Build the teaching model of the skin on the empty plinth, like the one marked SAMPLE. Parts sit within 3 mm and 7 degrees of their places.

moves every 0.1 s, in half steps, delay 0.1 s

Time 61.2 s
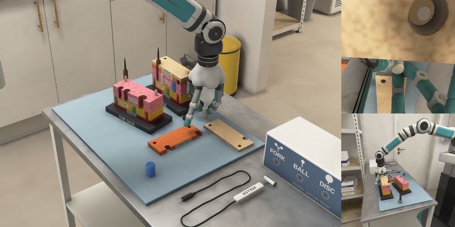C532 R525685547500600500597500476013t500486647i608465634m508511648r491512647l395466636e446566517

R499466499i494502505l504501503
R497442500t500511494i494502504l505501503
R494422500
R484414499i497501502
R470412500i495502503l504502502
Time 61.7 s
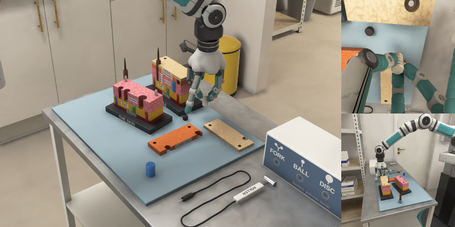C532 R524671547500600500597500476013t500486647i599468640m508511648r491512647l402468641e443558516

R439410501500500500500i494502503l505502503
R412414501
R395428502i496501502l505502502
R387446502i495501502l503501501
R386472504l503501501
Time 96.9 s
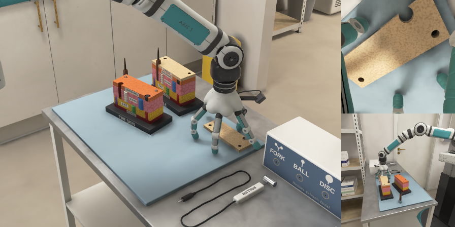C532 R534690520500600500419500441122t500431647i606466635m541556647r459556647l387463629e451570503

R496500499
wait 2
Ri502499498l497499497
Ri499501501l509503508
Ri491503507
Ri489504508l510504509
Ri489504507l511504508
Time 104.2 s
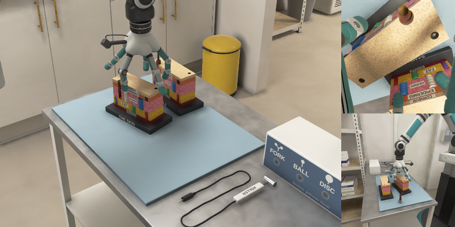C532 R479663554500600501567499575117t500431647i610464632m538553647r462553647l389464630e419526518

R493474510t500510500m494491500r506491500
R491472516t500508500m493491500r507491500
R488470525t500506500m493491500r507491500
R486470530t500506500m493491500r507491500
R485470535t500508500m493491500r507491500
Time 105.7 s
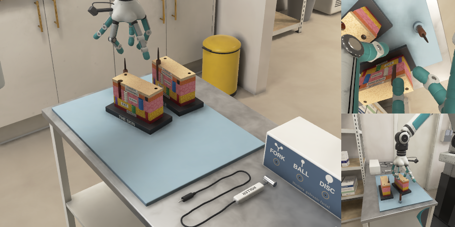C532 R467649579500600500568500573046t500467646i609465633m518524646r482524646l388464629e409523526

R483522536500502500500i502499498
R484520532t500499501i502499498m502503501r498503501
R487522523i502499498
R491520519i504498496
R495520512i504499496
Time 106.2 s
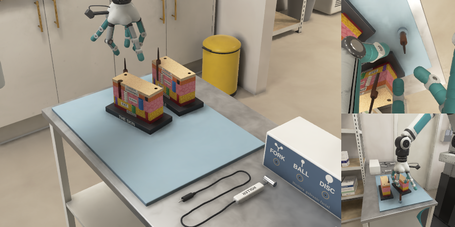C532 R463656589500600500569500573048t500468647i608465634m519526647r481526647l387463629e409527532

R497518506
R497516500i504499496
R499510499i502499498
R500506497
R500502497
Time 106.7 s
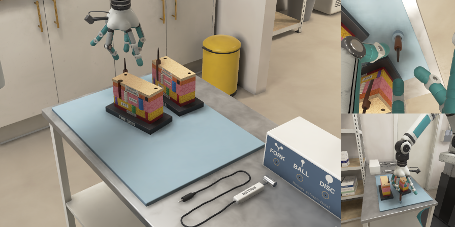C532 R462661591500600500569500573048t500468647i609465633m519526647r481526647l387463629e410530535

Ri504499496
hold
Ri503499498
hold
Ri504499496
Ri503499497
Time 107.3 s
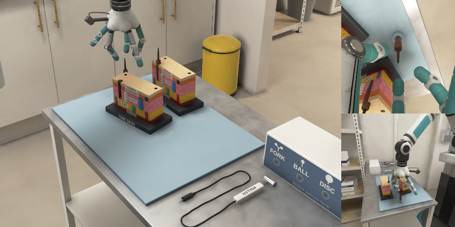C532 R462661591500600500569500573048t500468647i610464632m519526647r481526647l387463629e411531535

R500498497
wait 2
R501506496t500504500m498497500r502497500
R503516497t500505500m497496500r503496500
R501530499t500505500m497496500r503496500
R499544499t500505500m497496500r503495500
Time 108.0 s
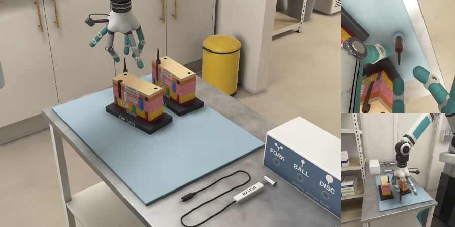C532 R463663591500600500569500573043t500471647i612464629m517524647r483524647l387463629e411532536

R499552499t500505500m497496500r503495500
R500550497500502500500t500505500m497495500r503495500
R500532497t500505500m497495500r503495500
R500512497t500505500m496495500r503495500
Rt500505500m496495500r504495500
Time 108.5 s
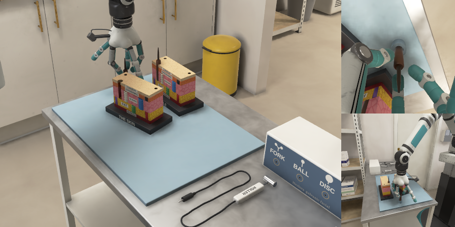C532 R463675591500600500569500572027t500479647i612464629m513518647r487518647l387463629e415538540

Rt500505500m496495500r504495500
Rt500505500m496495500r504495500
Rt500505499m496495499r504495499
R499500499t500506500m496495499r504495499
Rt500503498m498497498r502497498
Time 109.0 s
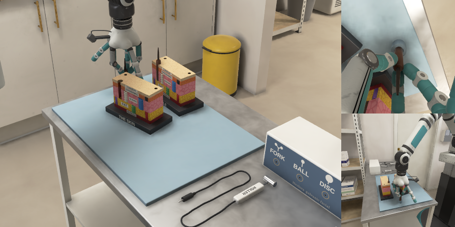C532 R463676591500600500569500572012t500486647i612464629m508512648r492511648l387463629e415539540

R500500497t500507496i497501503m496494496r504495496l503501502
Rt500511493i494502505m493491493r506492494l506502505
Rt500511493r506492494l506502505
R500496497i494502505l506502505
R499482499i494502505l506502505
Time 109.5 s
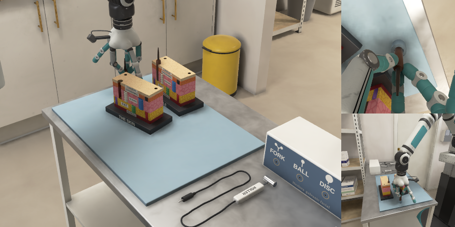C532 R463676591500600500569500572010t500487647i608465634m508510647r492510647l392465633e415539540

R499464499i494502505l506502505
R500440497i494502504l506502504
R501420493i493502504l506502504
R500410476i494502504l506502504
R499410453i494502504l507502504
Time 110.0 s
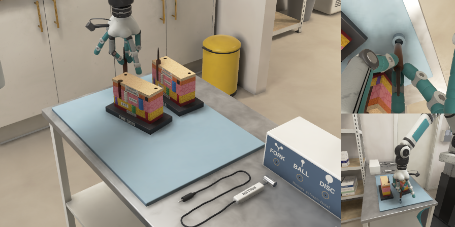C532 R463664591500600500569500572009t500487646i599468640m508510647r492510647l401468640e411532536

R500414429
R500422411
R498444401l503501501
R498470401i500500499
R500494405m494491494l503501501
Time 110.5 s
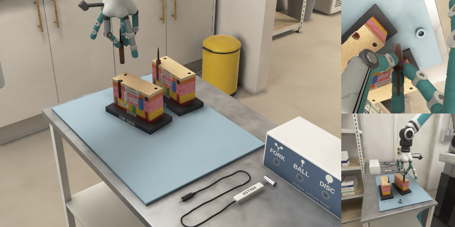C532 R462643571500600501569499572009t500487646i593470644m508510647r492510647l408470644e403516519

R500508416i499500500
R500516443i497501501
R499516469
R498512487
hold
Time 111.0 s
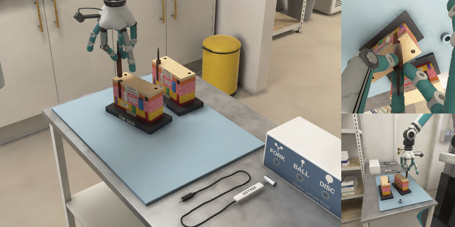C532 R462644553500600500569500572009t500487646i590471644m508510647r493510646l411471645e401512511

hold
hold
R501500499500498500500
R503502500501498501500
R501506499
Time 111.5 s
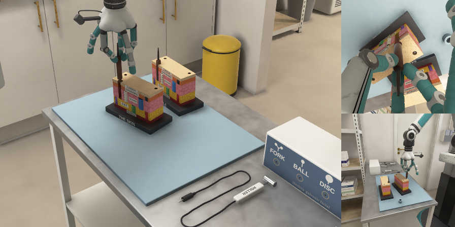C532 R463646553500600500569500573009t500487646i589471645m508510647r493510646l411471645e402512511

R500508497
R498508496
R500508497
R499512499
R499518499
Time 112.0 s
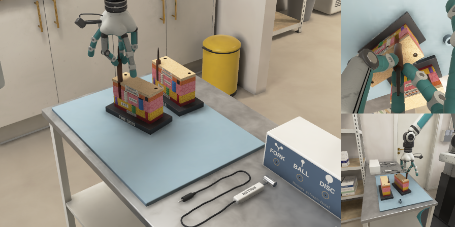C532 R463648553500600500569500573009t500487646i589471645m508510647r493510646l411471645e403513512

R499524499
R500528497
R500530497
R499530499
R499528499
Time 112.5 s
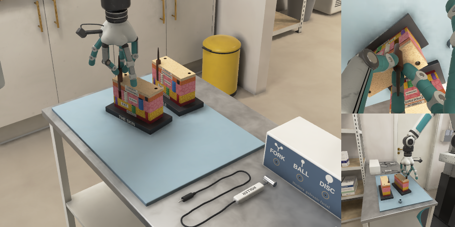C532 R463656553499600500569500573009t500487646i589471645m508510647r493510646l411471645e407516514

R499528499
R500520497
R500508497
R500500497
hold
hold
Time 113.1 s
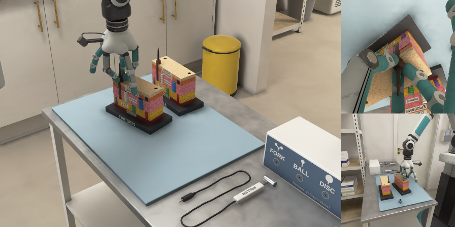C532 R463661553499600500569500573009t500487646i589471645m508510647r493510646l411471645e410519517

R499498499t500506497m497495497r503496498
R499496499t500501500m500499500r500499500
Rt500499500m500501500r500501500
Rm500501500r500501500
Rt500499499m500501499r499501499
R499494499m501501499
R499488499t500495499i502499499m503504499r497504499l498500499
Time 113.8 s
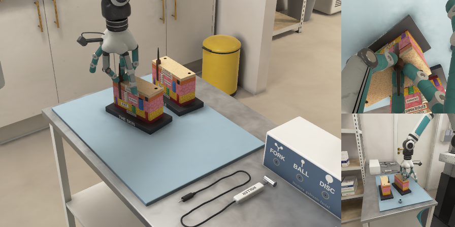C532 R463661553500600500569500573013t500485647i589471645m509512647r492511647l411471645e410519517

R500478497t500492500i511496494m505507500r495507500l489497494
R500464497t500489500i516495491m506509500r494509500l484495491
R499450499t500489501i515495490m507509501r493510501l486496491
R497440497t500489500i512496491m507510500r493510500l488496491
R494438495t500489500i508497493m507510500r493510500l491497493
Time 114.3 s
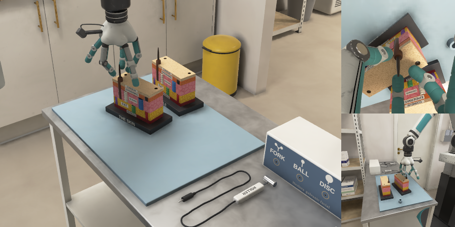C532 R463653553500600500569500573035t500473646i604466637m515520647r485520646l397467637e406516514

R482438487t500489500i506498495m507510500r493510500l493498494
R469438477t500490500m506509500r494509500
R458438469t500494500
R453442465l496499496
R452454464m501501500l496499496
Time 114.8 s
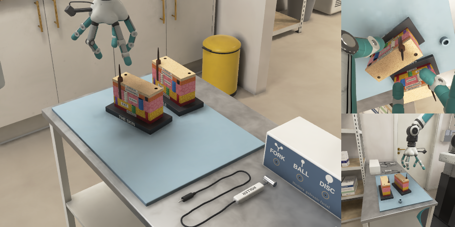C532 R457636549500600501569500573067t500457646i613463629m524534647r476533646l391465632e393507505

R452466464
R452482464l496498496
R455494467l496498496
R466498475
R479498484l498499498
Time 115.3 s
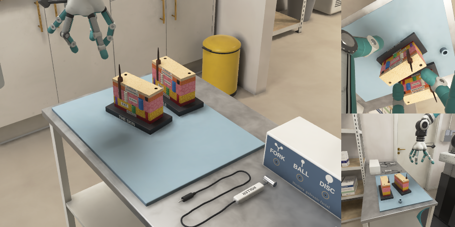C532 R443629539500600501569500573069t500457646i613463629m525535647r475534646l388464630e378502495

R491500492l499500499
R498500496499500499500
hold
hold
hold
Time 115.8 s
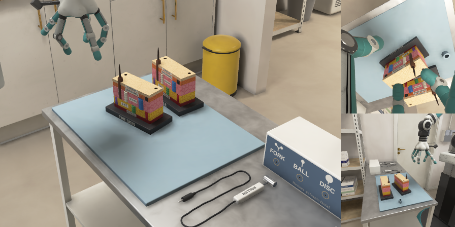C532 R441629537501600500569500573069t500457646i613463629m525535647r475534646l387463629e375502493

hold
hold
hold
hold
hold
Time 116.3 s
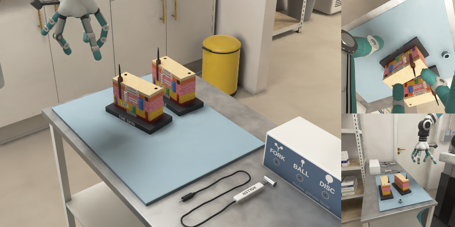C532 R441629537500600500569500573069t500457646i613463629m525535647r475534646l387463629e375502493

hold
hold
hold
hold
hold
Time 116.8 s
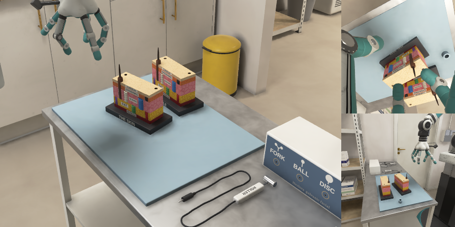C532 R441629537500600500569500573069t500457646i613463629m525535647r475534646l387463629e375502493

done
